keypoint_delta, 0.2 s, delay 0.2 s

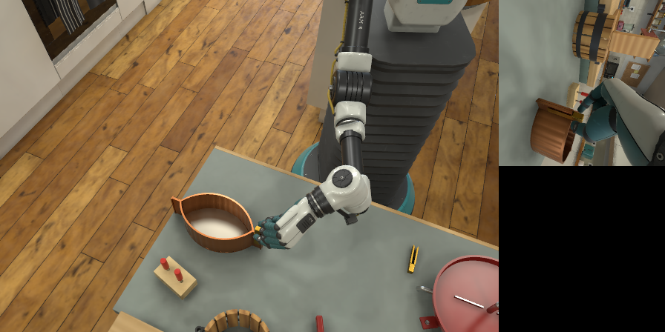R 31 850 424, -79 54 29, -33 2 -95, 9, tips 16 30 125, 15 63 126, 7 45 66, -10 42 59, -21 41 53. Base. Camera 940, 0 81 58, 100 0 0

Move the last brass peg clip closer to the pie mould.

R507486497502500507498500494t499495500i500505500m499499505r500499504l500499506
